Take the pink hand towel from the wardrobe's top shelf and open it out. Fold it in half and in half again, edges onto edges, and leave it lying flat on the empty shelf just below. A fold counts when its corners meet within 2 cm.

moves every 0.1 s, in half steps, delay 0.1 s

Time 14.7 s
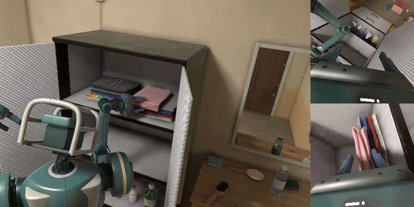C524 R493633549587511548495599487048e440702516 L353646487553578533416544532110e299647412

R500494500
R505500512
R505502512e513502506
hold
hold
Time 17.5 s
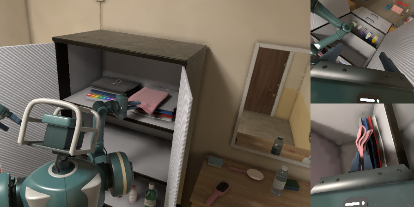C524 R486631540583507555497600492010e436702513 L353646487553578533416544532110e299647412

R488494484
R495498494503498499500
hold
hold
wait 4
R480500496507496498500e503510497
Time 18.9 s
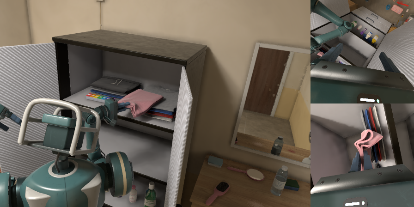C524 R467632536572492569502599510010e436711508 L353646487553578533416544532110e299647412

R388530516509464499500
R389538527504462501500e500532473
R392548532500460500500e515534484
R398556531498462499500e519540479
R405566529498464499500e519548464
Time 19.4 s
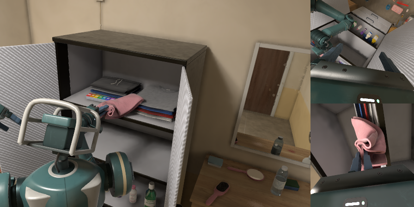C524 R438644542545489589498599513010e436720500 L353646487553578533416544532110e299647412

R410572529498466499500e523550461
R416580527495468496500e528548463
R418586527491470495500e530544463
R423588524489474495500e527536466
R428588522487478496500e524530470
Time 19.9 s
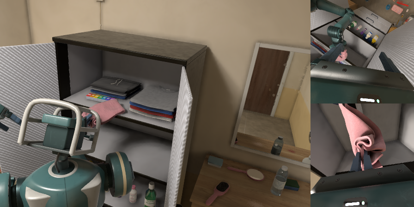C524 R418663548521493598498600508010e444733491 L353646487553578533416544532110e299647412

R435584520487480494500e520524475
R444574518489484495500e517520480
R458556514491488495500e510514486
R474534509494492498500
R487516502496494499500
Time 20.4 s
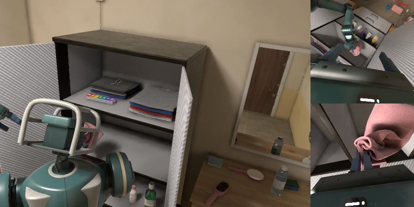C524 R403681552507502600502600498010e448737486 L353646487553578533416544532110e299647412

hold
hold
R502498501
hold
hold
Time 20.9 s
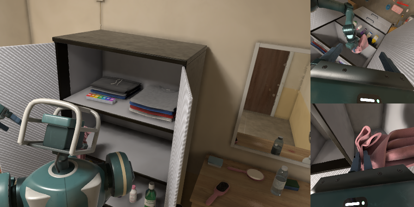C524 R402683552505503600502600497010e448738486 L353646487553578533416544532110e299647412

hold
R500498500
hold
hold
hold
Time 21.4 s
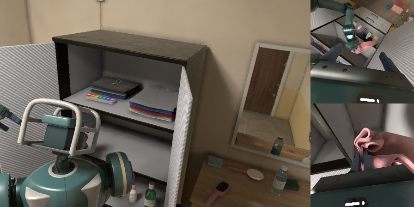C524 R402682552505503600502600497010e448737486 L353646487553578533416544532110e299647412

hold
hold
hold
hold
hold
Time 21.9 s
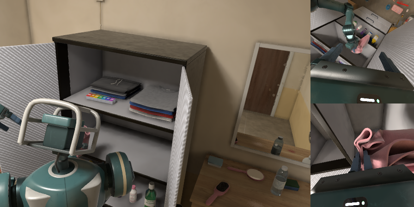C524 R402682552505503600502600497010e448737486 L353646487553578533416544532110e299647412

hold
hold
hold
hold
hold
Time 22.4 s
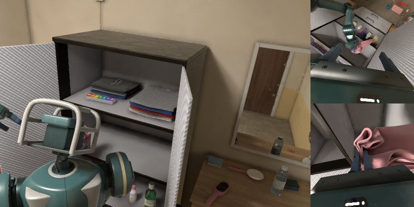C524 R402682552505503600502600497010e448737486 L353646487553578533416544532110e299647412

hold
hold
hold
hold
hold
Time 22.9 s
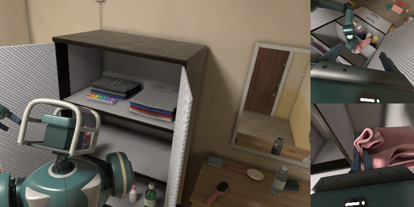C524 R402682552505503600502600497010e448737486 L353646487553578533416544532110e299647412

hold
hold
hold
hold
hold
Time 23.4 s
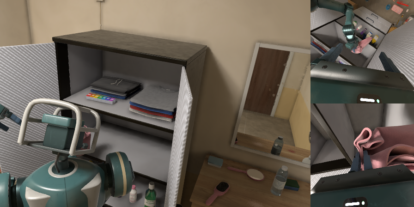C524 R402682552505503600502600497010e448737486 L353646487553578533416544532110e299647412

hold
hold
hold
hold
hold
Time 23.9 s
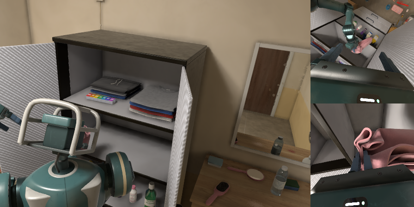C524 R402682552505503600502600497010e448737486 L353646487553578533416544532110e299647412

hold
hold
hold
hold
hold
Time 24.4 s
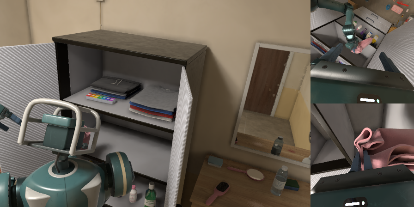C524 R402682552505503600502600497010e448737486 L353646487553578533416544532110e299647412

hold
hold
hold
hold
hold
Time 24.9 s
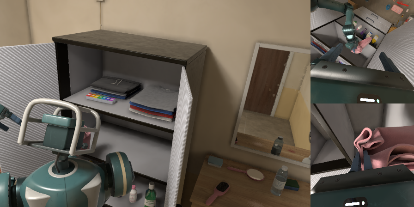C524 R402682552505503600502600497010e448737486 L353646487553578533416544532110e299647412

hold
hold
hold
hold
hold
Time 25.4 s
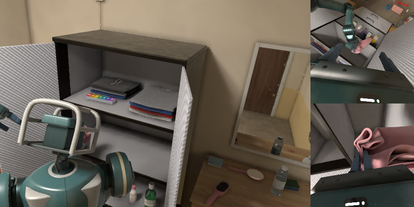C524 R402682552505503600502600497010e448737486 L353646487553578533416544532110e299647412

hold
hold
R507500519
R516500543
R529502570
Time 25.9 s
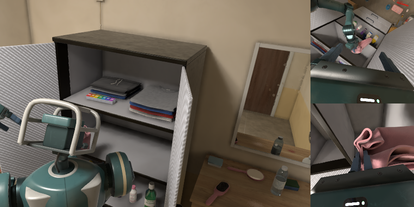C524 R404682556505503600502600497010e449737487 L353646487553578533416544532110e299647412

R536502588e531490541
R543502603e537486549
R547504606498500499500e536482547
R552506604495500496500e535480544
R556508603493500496500e536478545
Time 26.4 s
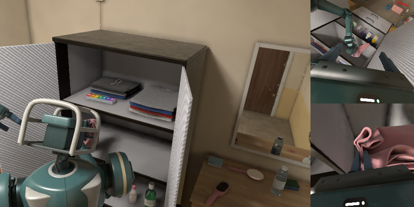C524 R413683580505504600503600496010e457733499 L353646487553578533416544532110e299647412

R563514601490500493500e539476543
R567522590485498489500e542478540
R575540550472498481500e549488525
R583560509461496471500e551502510
R581570468454496467500e528518484
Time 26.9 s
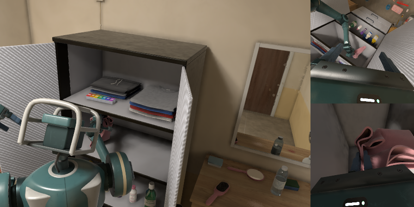C524 R431691600506519598515597480010e469730506 L353646487553578533416544532110e299647412

R575574448454496467500e496530465
R569574440458496468500e477534453
R571578438458496468500e472534449
R571576440461496469500e470528449
R571578440461494469500e468526446
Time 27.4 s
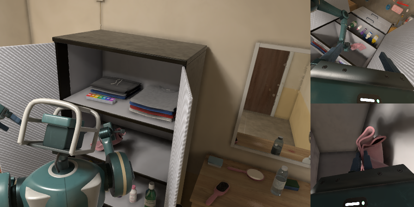C524 R451709587511552585542575448010e466738495 L353646487553578533416544532110e299647412

R573576441462490467500e471522451
R574570443463488465500e474516456
R575566446461484463500e478512464
R575558448463482464500e480508471
R578548451469480465500e483508474
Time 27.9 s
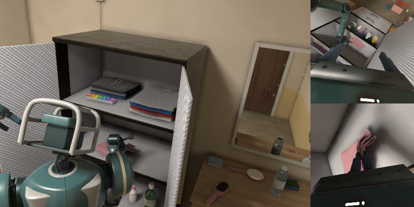C524 R472729571523573564568535436010e460742484 L353646487553578533416544532110e299647412

R581536456473480471500e484506476
R579526460480482475500e488502484
R575516467485482481500e504506489
R560510477491486487500e506504494
R543506484494490492500e499500497
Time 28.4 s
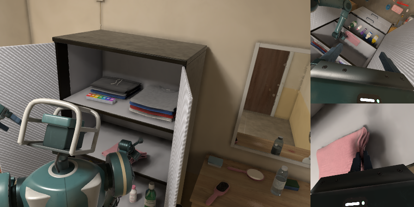C524 R491735562527578556582512444010e458744479 L353646487553578533416544532110e299647412

R520504489e494498498
Re498500499
hold
hold
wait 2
R499502502
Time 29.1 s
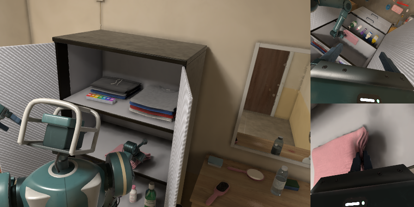C524 R494736560527578556584510446010e458744479 L353646487553578533416544532110e299647412

hold
R500502500
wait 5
R516502496499496497500
R531502493501492498500e505500504
R545500489500490500500e499496510
R550500486500490500500e497494516
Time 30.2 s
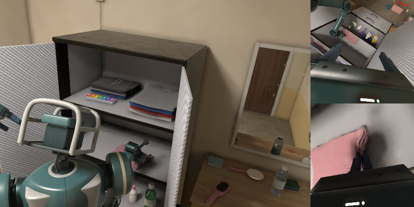C524 R500736559525578557586510450010e458743480 L353646487553578533416544532110e299647412

R557500486500490500500e500492519
R557500486500490500500e493486529
R557500486501490498500e476474545
R552502487501490498500e466464555
R541502490498492499500e475464549
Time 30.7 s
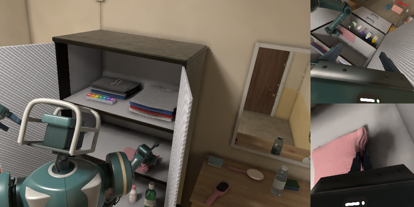C524 R514736556519578560590511458010e454738490 L353646487553578533416544532110e299647412

R528502492498494499500e487472536
R516502495e495486517
Re498496506
hold
hold
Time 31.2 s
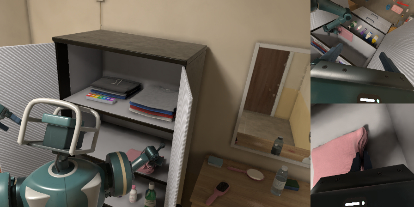C524 R518736554517578560591511460010e452734495 L353646487553578533416544532110e299647412

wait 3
R500502500500498500510
R500502500500498500503
R500500500501500498510
hold
R500500500500500500500
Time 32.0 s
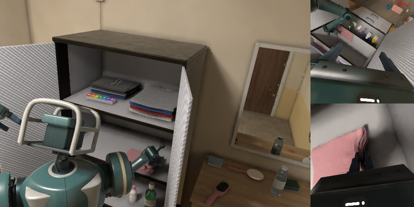C524 R518736554517578560591510460021e452734494 L353646487553578533416544532110e299647412

hold
R502498501498500499510
R502494501496500499500e498492514
R506486502489498496507e501480532
R512474502479496494500e510468549
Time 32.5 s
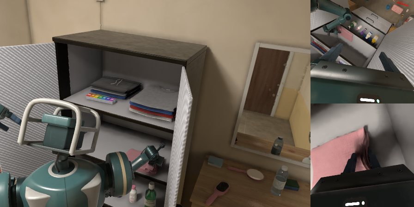C524 R518736554518579558591509460040e452732497 L353646487553578533416544532110e299647412

R524468510475496494500e518454564
R535472521477498499500e523440574
R536478526482498503500e521436569
R529486521486500504500e515444553
R519492514491500503500e509462532
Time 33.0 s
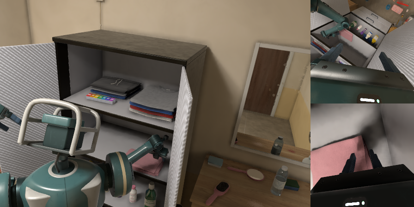C524 R526729559518589543592500462041e457718514 L353646487553578533416544532110e299647412

Re504482514
hold
R500500500
hold
R501504504496500501500e500492506
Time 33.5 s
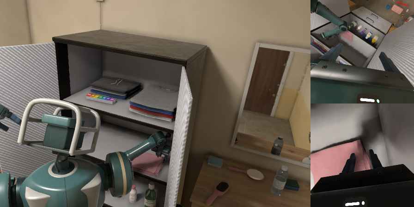C524 R528728560517590540592500461041e457716516 L353646487553578533416544532110e299647412

R503510511486498504500e503476518
R506520523475498507500e511456531
R509528532464498510500e521440540
R507528531463496512500e526440537
R504526526470496510500e529456528
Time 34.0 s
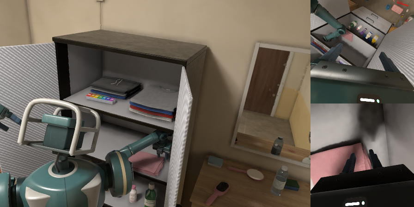C524 R529733566510598518593497464041e461705523 L353646487553578533416544532110e299647412

R504526516482498505500
R502524507491500501500
R499516504497500501494
R495508503
R493502502500500500492
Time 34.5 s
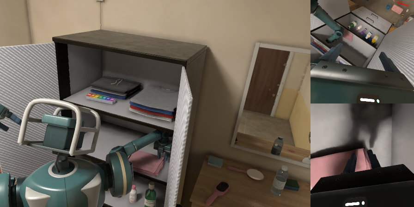C524 R529738568507599509594497465031e464703525 L353646487553578533416544532110e299647412

R491500503
R492500504500500500493
R492500504
R493502502500500500493
R491502503
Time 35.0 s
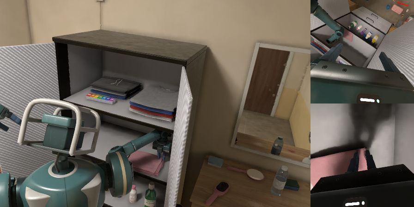C524 R527738569507599509594496465014e463703525 L353646487553578533416544532110e299647412

R491500501500500500495
R493500502
R495500503500500500497e499508496
Re509520492
R500502500500500500503e516528490
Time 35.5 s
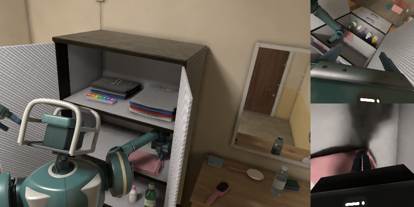C524 R525738570507599509594496465006e462705524 L353646487553578533416544532110e299647412

R500502500500500500495e513522491
Re501504498
R497500501
hold
R492494500503498497500e482496497
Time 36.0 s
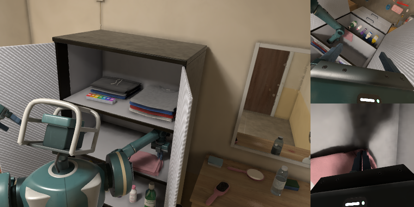C524 R525738570508599509594496465005e463707523 L353646487553578533416544532110e299647412

R481482494509492490500e459500490
R467474486517484480500e433516473
R455474478525478472500e415536451
R448476471533474466500e410554426
R445480466538472464500e417570403
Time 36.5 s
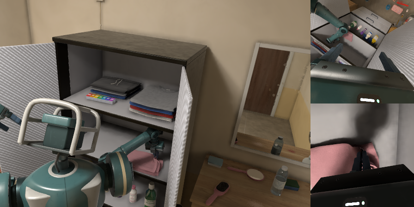C524 R516732566523593529596484477004e446713513 L353646487553578533416544532110e299647412

R451486468533474466500e437570399
R463490476526482477500e467560417
R479494487514488488500e491540447
R491498495506494495500e499520477
R496500499e500506494
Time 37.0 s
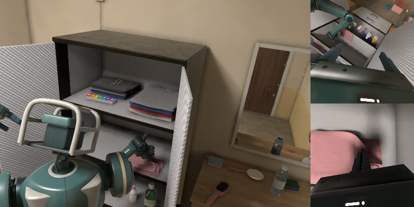C524 R508730560532580551595470487004e438725495 L353646487553578533416544532110e299647412

hold
hold
R502500501
R502500501501500498500e514514494
Re540538485
Re565552480
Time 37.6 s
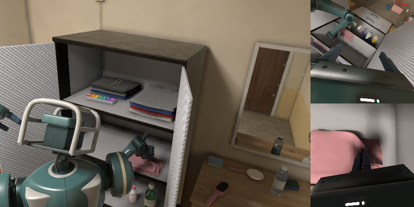C524 R507730560533579551594470487004e441729494 L353646487553578533416544532110e299647412

R502500501e577554480
Re582546479
R499500502e584540480
Re588534479
R500500500e572522484
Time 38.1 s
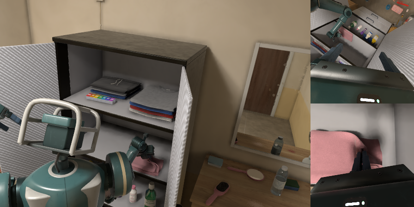C524 R508730560533579551594469486004e463741488 L353646487553578533416544532110e299647412

Re536510492
hold
hold
hold
hold
Re513502498
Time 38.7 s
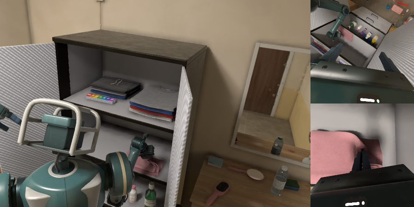C524 R508730560533579551594470487004e467742488 L353646487553578533416544532110e299647412

Re531506493
R500500500e545508491
R489500495499494497500
R472500483496488492500e489508482
R447502467491478482500e466510469
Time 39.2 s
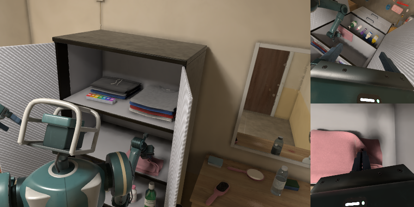C524 R506730559533579551594468489004e472744485 L353646487553578533416544532110e299647412

R425502452487470475500e479516452
R409502449485466472500e494518446
R397504454487466473500e482512449
R388502470491472476500e480508462
R383502487496480480500e481502481
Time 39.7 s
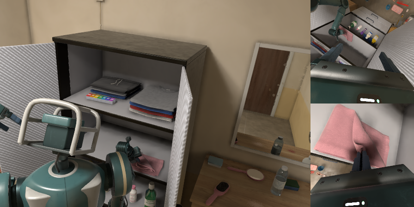C524 R481731547537576553582447520004e467748472 L353646487553578533416544532110e299647412

R381502505502488488500e480496504
R383502520504496495500e474490523
R386500538506504508500e455480536
R390500552506512521500e440472544
R398500567506520533500e428462549
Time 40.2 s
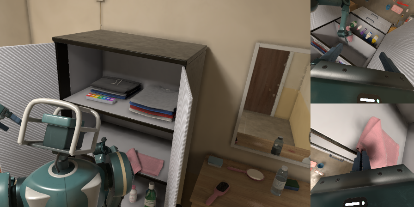C524 R451731553536575556582446518004e457744478 L353646487553578533416544532110e299647412

R408500581506528542500e421452551
R422500591504538547500e420440555
R432500598501544551500e429428562
R444500606498550554500e440416572
R456500608496554555500e457408579
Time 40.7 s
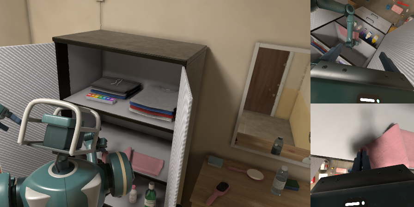C524 R432731574524584548597478489004e438727494 L353646487553578533416544532110e299647412

R465504606496560555500e474408578
R469510599499560552500e491416570
R477518589502562549500e505428560
R486524579505562544500
R492526567505556537500
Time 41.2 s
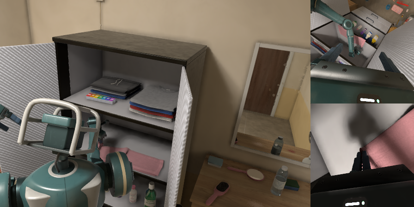C524 R423734601507592538574521437004e436706511 L353646487553578533416544532110e299646412

R494524553505546531510
R494514532504530520509
R495506515501514509519
R496502507
R496502505499500502517
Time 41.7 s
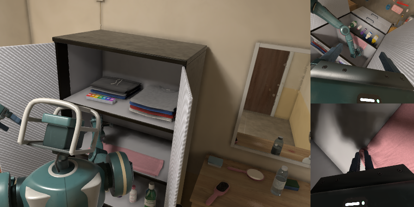C524 R422738609502592539554532422023e438700516 L353646487553578533416544532110e299647412

R494496505
R492486504502500501503
R492478504
R491472503500500500500
R493476502
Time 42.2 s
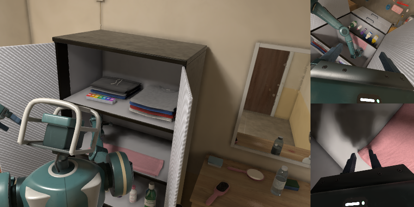C524 R420734610502592540554532422038e438696517 L353646487553578533416544532110e299647412

R497488501
hold
hold
R504500499
R519498491499496496500
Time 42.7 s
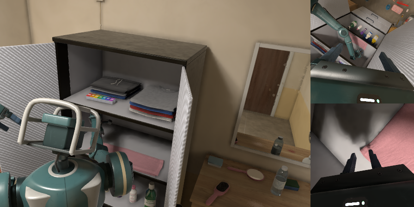C524 R420732610502592539554532422038e438695517 L353646487553578533416544532110e299647412

R538498480500490492500
R565498466500482487500
R591496455499476483503e511574470
R611494446498474479500e523576472
R619494440498470474500e534572473
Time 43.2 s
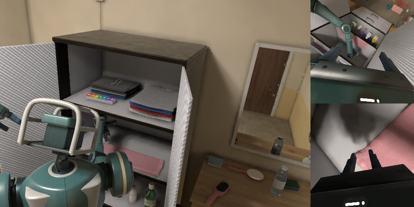C524 R435731602505592540567526431041e440711511 L353646487553578533416544532110e299647412

R621494441498468474500e525558472
R619494440498470474500e518546474
R622496437497472476500e516538476
R621494435496472478503e519534479
R615496431495478482500e512524483
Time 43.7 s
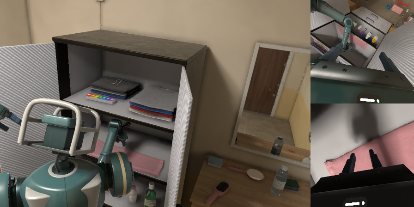C524 R466729587514590541587509452041e445723504 L353646487553578533416544532110e299647412

R611500425493484487500e502514488
R603502419491490495500e494502494
R595504414490496499500e493494502
R592506411489500501500e490482512
R593508409487500502500e486466525
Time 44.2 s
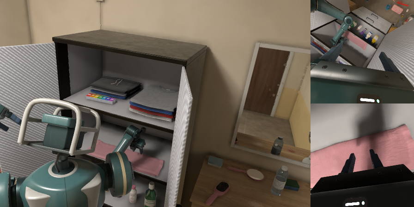C524 R493729566515592537592501462044e444724503 L353646487553578533416544532110e299647412

R590506411486500504500e493454537
R588506412488502505500e502448547
R584506417491502503500e514446550
R570506429491500503500e518444550
R552504447491500501500e519452539
